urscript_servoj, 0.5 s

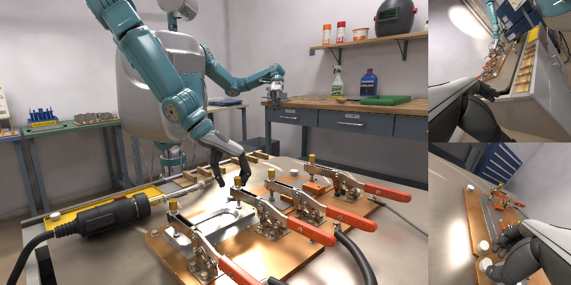R joints -46 122 -3 104 -39 -8 151, 449 -434 862, 0 0 -100, 98 22 0, 23, tips 15 28 124, 24 66 125, 6 66 125. L joints 24 54 -9 105 97 -81 -55, 425 284 954, 4 -17 -98, -24 96 -18, 96, tips 15 12 123, 21 -106 124, 4 -106 125. Torso joints 321. Base. Camera 670 -1003 1119, -40 88 -24, 92 40 -6
servoj([-0.7944, 2.1347, -0.0470, 1.8094, -0.6867, -0.1465, 2.6311]) # right
rq_move(194) # right
set_thumb([0.015, 0.028, 0.124]) # right
set_index([0.024, 0.066, 0.125]) # right
set_middle([0.006, 0.066, 0.125]) # right
servoj([0.4191, 0.9397, -0.1570, 1.8271, 1.6988, -1.4150, -0.9553]) # left
rq_move(0) # left
set_thumb([0.015, 0.012, 0.123]) # left
set_index([0.021, -0.106, 0.124]) # left
set_middle([0.004, -0.106, 0.125]) # left
set_torso([0.321])
set_base([0.000, 0.000, 0.0000])

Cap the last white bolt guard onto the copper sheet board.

servoj([-0.1056, 1.9615, -0.6473, 1.9870, -0.8163, -0.0225, 2.4835]) # right
rq_move(175) # right
set_thumb([0.015, 0.024, 0.124]) # right
set_index([0.024, 0.070, 0.125]) # right
set_middle([0.006, 0.070, 0.125]) # right
servoj([0.4160, 0.9406, -0.1557, 1.8306, 1.6986, -1.4133, -0.9541]) # left
set_base([0.000, 0.000, -0.0002])
